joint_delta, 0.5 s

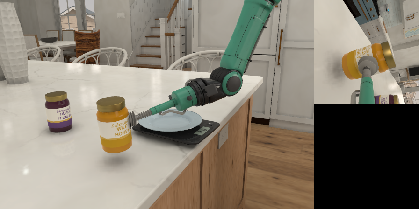R joints -51 72 26 58 -1 -51 106, 516 563 1018, 60 76 -24, 35 2 94, 0. Torso joints 921. Camera 148 1042 1247, 49 -82 -30, -86 -50 -3

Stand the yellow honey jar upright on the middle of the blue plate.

R555337628693504308496500
